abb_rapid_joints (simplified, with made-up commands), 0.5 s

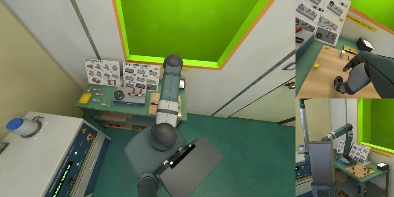R joints 45 61 135 -55 24, 350 -255 924, 23 11 -97, 43 -90 0, 23, tips 15 20 124, 15 74 125, 6 44 74. Torso joints 857. Base. Head -35 56. Camera -1 132 1797, 46 -32 -83, -57 -82 0
MoveAbsJ [45.4,60.8,134.7,-55.1,24.1], v10, fine, tool0;
g_MoveTo 23.4;
Set_thumb [15.2,20.2,124.4];
Set_index [14.9,73.9,125.0];
Set_middle [6.1,43.5,74.1];
Set_torso [856.7];
Set_base [0.0,0.0,0.0];
Set_head [-34.9,55.9];

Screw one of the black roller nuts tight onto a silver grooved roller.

MoveAbsJ [45.8,66.7,130.6,-56.8,23.9], v80, fine, tool0;
g_MoveTo 23.5;
Set_thumb [15.1,19.9,124.4];
Set_index [14.9,74.2,125.0];
Set_middle [5.9,44.0,73.7];
